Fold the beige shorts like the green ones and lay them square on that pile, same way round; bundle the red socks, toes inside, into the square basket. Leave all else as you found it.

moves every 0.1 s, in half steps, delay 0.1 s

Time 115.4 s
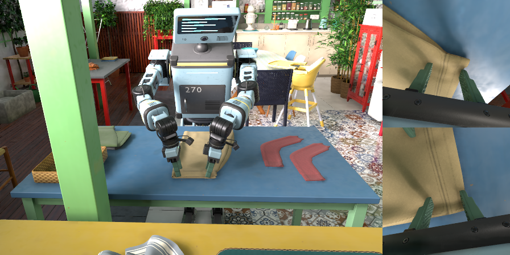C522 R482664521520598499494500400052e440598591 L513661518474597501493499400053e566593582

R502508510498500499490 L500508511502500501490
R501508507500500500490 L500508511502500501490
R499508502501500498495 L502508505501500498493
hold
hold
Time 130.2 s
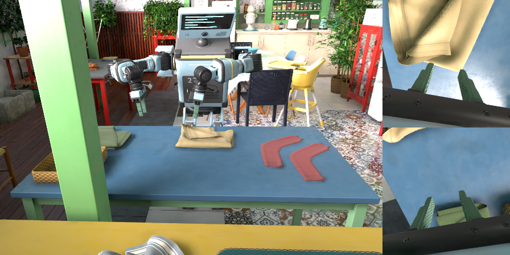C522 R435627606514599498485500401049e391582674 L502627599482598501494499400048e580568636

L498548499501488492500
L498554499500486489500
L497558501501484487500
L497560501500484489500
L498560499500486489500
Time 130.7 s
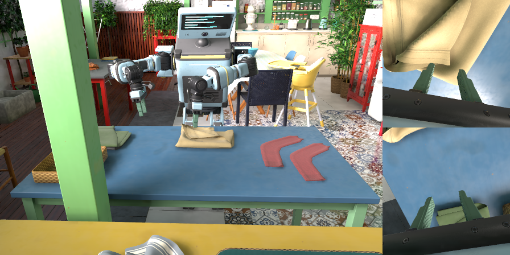C522 R435627606513599498485500401049e391582674 L502641599492600500506501400045e574573635

L498558499500486489500
L497548501500488489500
L499536502501490494500
L500518500
L500506500501498498500
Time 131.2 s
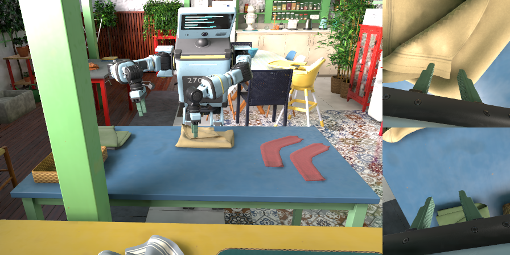C522 R435627606514599498485500401049e391582674 L501654599500600501518501402045e567580636

hold
R499500502
hold
L501504498
L501510498
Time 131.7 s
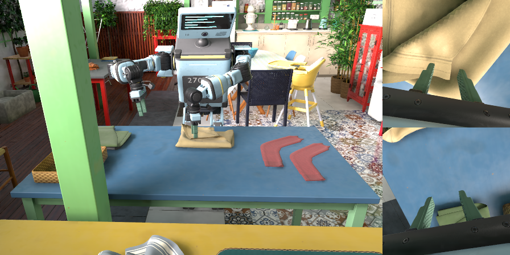C522 R435627607514599498485500401049e390582674 L501654599500600501518501402045e566581636

L500512500
L500512500497500501500
L500512500
L502512501e496496498
Re497494501 L500512500e496498500
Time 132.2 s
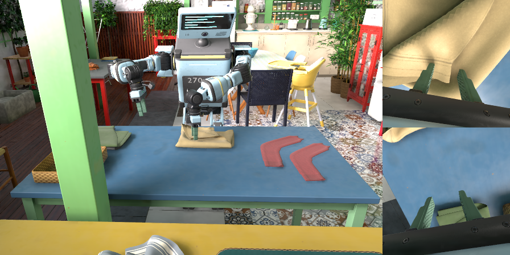C522 R435627607514599498485500401049e390582674 L501657599500600500518500402045e566582636

L498510499
L500510500
L500510500
L500508500
hold
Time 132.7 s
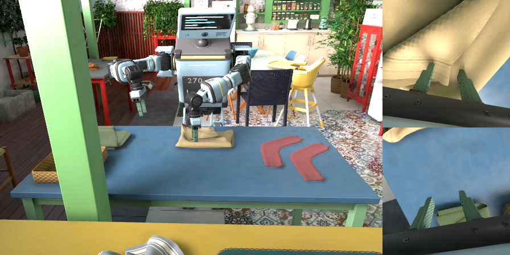C522 R435627607514599498485500401049e390581674 L501660599500600500518500402045e565583636

L500500500
hold
hold
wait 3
L500500504500500500484
L499500506
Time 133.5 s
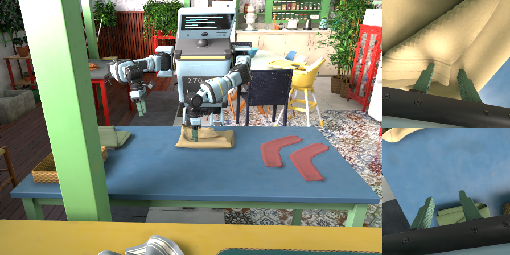C522 R435627607514599498485500401049e390581674 L501660599500600500518500402043e566583636

hold
L500502500
hold
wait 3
L498500504500500500490
L499500508500500500490
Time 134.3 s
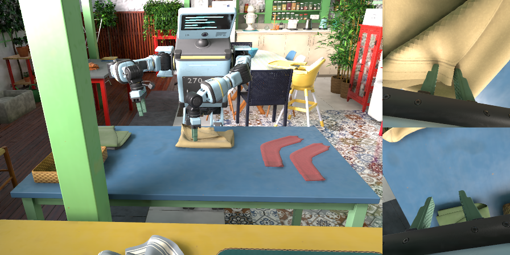C522 R435627607514599498485500401049e390581674 L501660600500600500518500402029e566583636

L499500506500500500490
L499502502500500500490
hold
L500502500500500500503
hold
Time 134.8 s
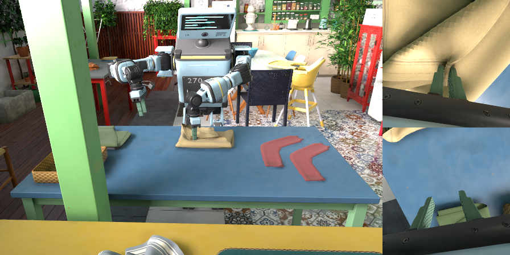C522 R435627607514599498485500401049e390581674 L501660601500600500518500402011e566583636

hold
hold
L500500500
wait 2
L500500500500500500493
L500500500500500500493
L500502500500500500495
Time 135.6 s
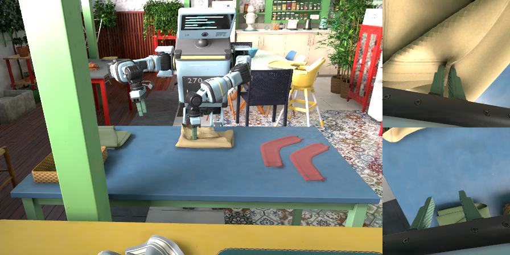C522 R435627607514599498485500401049e390581674 L501660601500600500518500402009e566583636

L500502500500500500495
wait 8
L500498500498502499500
L501494503498506499500
L504486506497510501500
L505480509497512501500
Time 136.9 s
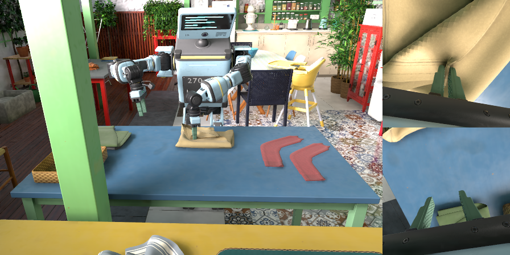C522 R435627607514599498485500401049e390581674 L501659602500600499515499401009e566582636

L506472511496518500500
L509468515496522500500
L511466516496526500500
L512466518494528499500
L511470520494530499500
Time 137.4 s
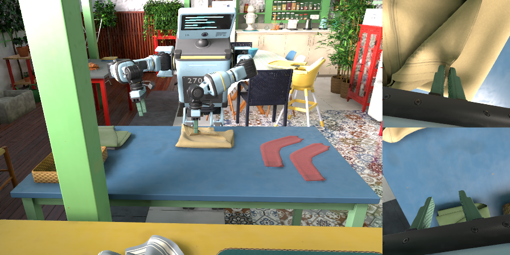C522 R435627607514599498485500401049e390581674 L504651605499600494495494400009e573576635

L514474519495530502500
L513478521495530502500
L514478519495530502500
L514480519495530502500
L512482518494530504500
